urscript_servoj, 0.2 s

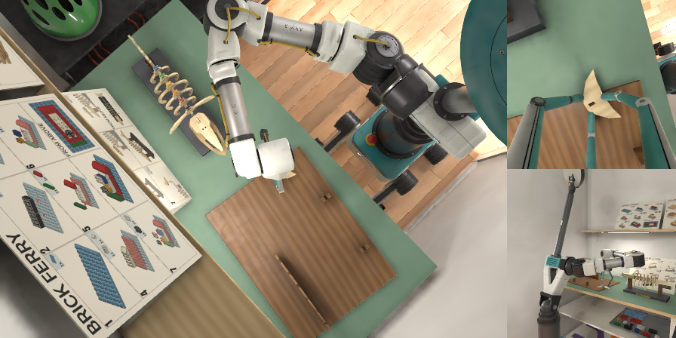R joints 126 59 -100 121 -80 89 115, 476 -190 21, 0 0 -100, -60 80 0, 38, tips 0 -24 199, 24 14 199, -21 12 198. Torso joints 130. Base. Camera 624 -103 1468, -8 -9 -99, -73 68 0
servoj([2.1909, 1.0258, -1.7490, 2.1129, -1.4046, 1.5596, 2.0055])
rq_move(200)
set_thumb([0.000, -0.024, 0.199])
set_index([0.024, 0.014, 0.199])
set_middle([-0.021, 0.012, 0.198])
set_torso([0.130])
set_base([0.000, 0.000, 0.0000])

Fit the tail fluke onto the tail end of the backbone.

servoj([2.2388, 1.0201, -1.7113, 2.1024, -1.3581, 1.6187, 1.9894])
rq_move(221)
set_thumb([0.000, -0.018, 0.198])
set_index([0.013, 0.008, 0.196])
set_middle([-0.014, 0.009, 0.196])
set_base([0.000, 0.000, 0.0003])
